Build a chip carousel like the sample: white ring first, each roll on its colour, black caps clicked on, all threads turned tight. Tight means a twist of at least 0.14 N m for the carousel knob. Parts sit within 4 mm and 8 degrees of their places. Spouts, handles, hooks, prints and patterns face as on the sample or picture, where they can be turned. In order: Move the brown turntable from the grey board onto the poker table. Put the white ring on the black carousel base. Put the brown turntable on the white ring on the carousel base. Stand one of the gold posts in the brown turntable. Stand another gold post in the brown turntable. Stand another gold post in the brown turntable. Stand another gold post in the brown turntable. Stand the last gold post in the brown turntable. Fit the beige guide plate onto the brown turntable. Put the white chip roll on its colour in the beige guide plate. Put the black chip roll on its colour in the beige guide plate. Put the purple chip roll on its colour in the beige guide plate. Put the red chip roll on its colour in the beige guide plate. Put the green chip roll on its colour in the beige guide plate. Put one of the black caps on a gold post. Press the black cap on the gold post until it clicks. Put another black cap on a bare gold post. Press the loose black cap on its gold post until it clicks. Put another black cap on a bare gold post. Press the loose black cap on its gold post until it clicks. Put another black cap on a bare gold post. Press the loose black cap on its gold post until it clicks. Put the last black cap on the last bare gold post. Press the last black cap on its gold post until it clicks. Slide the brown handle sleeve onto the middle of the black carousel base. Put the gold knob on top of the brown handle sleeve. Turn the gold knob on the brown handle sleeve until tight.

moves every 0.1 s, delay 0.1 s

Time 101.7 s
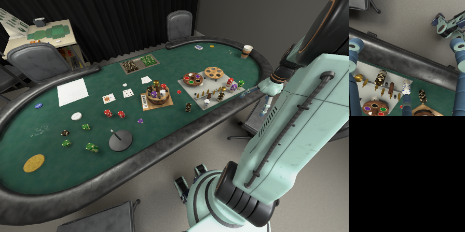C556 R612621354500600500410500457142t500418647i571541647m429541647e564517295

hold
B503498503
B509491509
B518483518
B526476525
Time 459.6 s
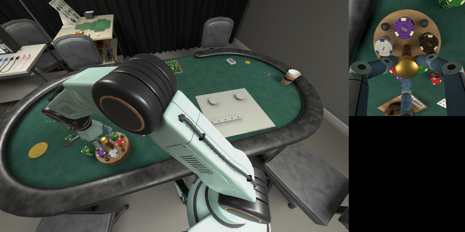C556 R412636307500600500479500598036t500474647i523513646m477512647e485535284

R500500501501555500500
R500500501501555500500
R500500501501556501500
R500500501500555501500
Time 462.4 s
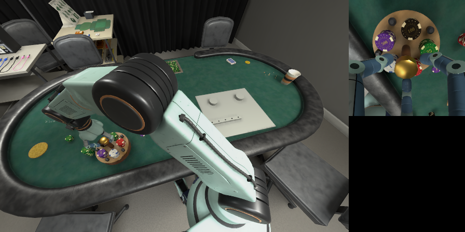C556 R412636307500600500548500588050t500467646i529516646m471516646e486535284

hold
R500500500500500500500t500505500i495498500m505497500
Rt500502500i497499500m503499500
Rt500510497i487493495m513493495
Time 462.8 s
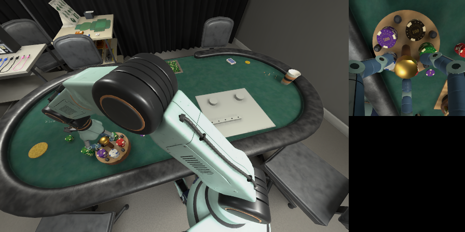C556 R412636307500600500544500590046t500469646i527515646m473515646e486535284

Rt500504500i496498500m504498500
Rt500503501i498498501
Rt500503500i495497499m506497499
Rt500513494i482490491m518489491
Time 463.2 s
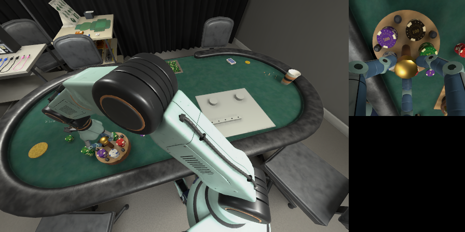C556 R412636307500600500545500590037t500473647i522513646m477514646e486535284

Rt500522489i472484482m528483482
Rt500522489m528483482
R500501500
R500503500500501500500
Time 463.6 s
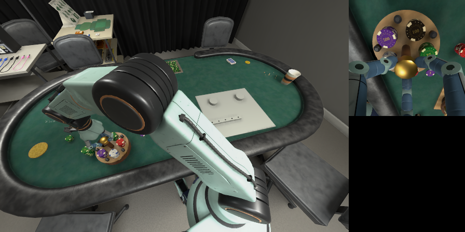C556 R412636307500600500545500589033t500474645i520512645m479512645e486535284

R500503500500505500500
R500503500500510500500m527484483
R500502500500512500500
R499502500500513500500
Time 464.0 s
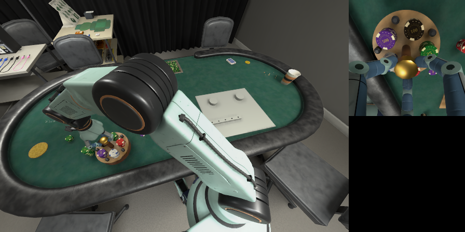C556 R412637307499600500555500584033t500475645i521511645m480513645e485535284

R499502500500513499500
R499502500500512500500
R499503500500508500500i473486483m525482483
hold
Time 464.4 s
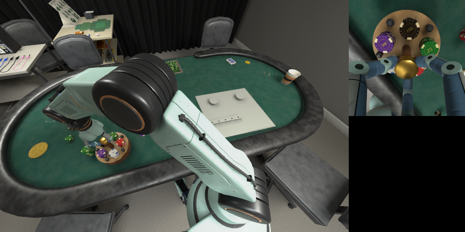C556 R412637307500600500567500574033t500475645i521511645m480514645e485535284

hold
R499502500500505500500
R499502500500509500500i471487483m524480484
R499502501500511500500
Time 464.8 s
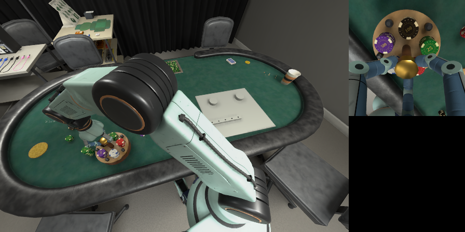C556 R412637307500600500571500570033t500475645i522510645m481515644e485535284

R499502501500511500500
R499502501500508500500i469490483m521478484
hold
Ri468492483m520476485
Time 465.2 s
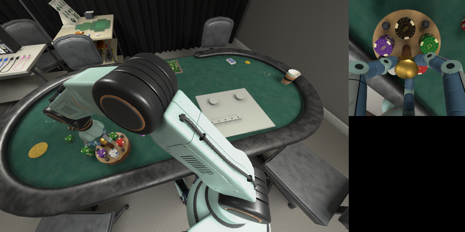C556 R412637307499600500578500563033t500475645i522508645m482516644e486535284

hold
Rt500516493i477491488m518483488
Rt500506498i491498497m506493497
Rt500499500i501500500m499500500
Rt500497500i503502500m498501500
Rt500496500i504503500m497502500
hold
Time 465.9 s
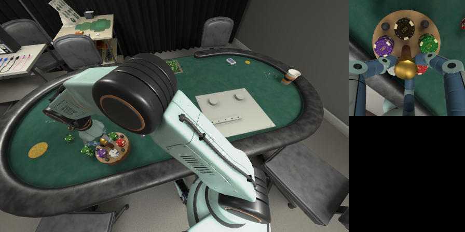C556 R412637307500600500578500562039t500471645i525510645m479518645e486535284

Rm498501500
Rt500499500i502502500m496500500
R500498500t500498501i502504501m495499501
R500490500t500497501i502505501m494499501
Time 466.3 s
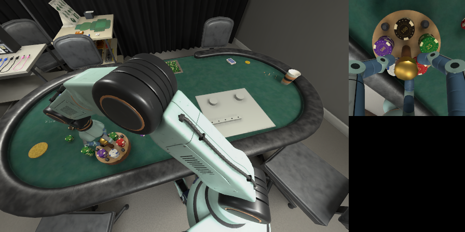C556 R412637307500600500578500562045t500469645i528512645m476518645e486535284

R500479500
R503466499i501503501
R508459496m498500501
R521462491
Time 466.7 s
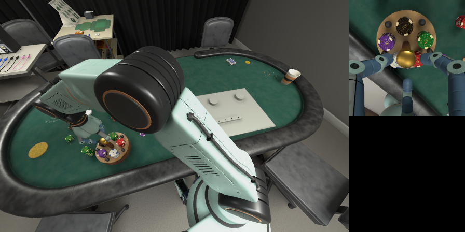C556 R414624306499600500578500562051t500467646i529517646m472518646e491530282

R533470487t500499500
R540477484
R541482484
R536487486
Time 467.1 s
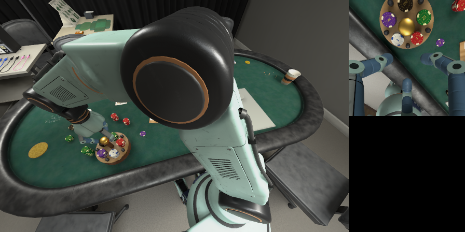C556 R427614301499600500578501562052t500466646i529517646m471518647e502521278

R530490488
R522493491
R514495495
R506498498
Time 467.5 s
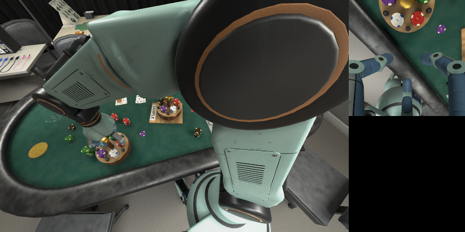C556 R439610296499600500578501562052t500466646i529517646m471518647e516513274

hold
hold
hold
hold
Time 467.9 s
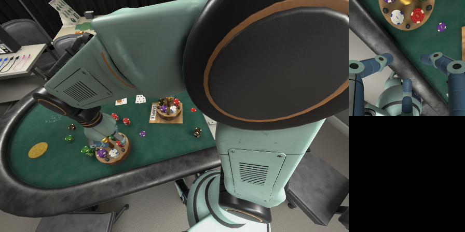C556 R440610296499600500578500562052t500466646i529517646m471518647e516513274

hold
hold
hold
hold
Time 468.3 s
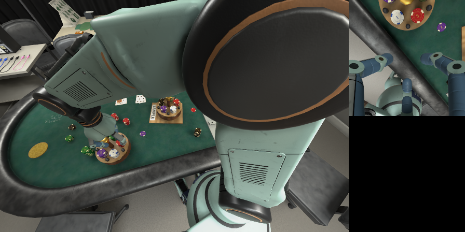C556 R440610296500600500578500562052t500466646i529517646m471518647e516513274

done
